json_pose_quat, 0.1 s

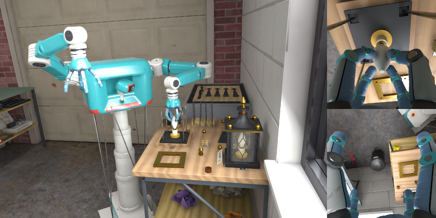R 515 -266 422, 0 0 -100, 0 100 0, 126, tips 0 -73 123, 72 0 123, 0 72 123, -72 0 123. L 361 229 135, 0 1 -100, -2 100 1, 29, tips 0 21 123, 21 0 123, 0 -22 123, -20 0 124. Base. Camera 1648 -391 645, -88 38 -30, 41 91 -6
{"right": {"position": [0.515, -0.266, 0.422], "rotation": [0.000, 0.000, -1.000, -0.001], "gripper": 0.126, "thumb": [0.000, -0.073, 0.123], "index": [0.072, 0.000, 0.123], "middle": [0.000, 0.072, 0.123], "ring": [-0.072, 0.000, 0.123]}, "left": {"position": [0.361, 0.229, 0.135], "rotation": [0.002, -0.012, 1.000, 0.005], "gripper": 0.029, "thumb": [0.000, 0.021, 0.123], "index": [0.021, 0.000, 0.123], "middle": [0.000, -0.022, 0.123], "ring": [-0.020, 0.000, 0.124]}, "base": [0.000, 0.000, 0.000]}

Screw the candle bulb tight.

{"right": {"position": [0.516, -0.266, 0.422]}, "left": {"position": [0.361, 0.228, 0.135], "rotation": [0.001, -0.003, 1.000, 0.004], "gripper": 0.022, "thumb": [0.000, 0.016, 0.123], "index": [0.016, 0.000, 0.123], "middle": [0.000, -0.018, 0.124], "ring": [-0.014, 0.000, 0.124]}}
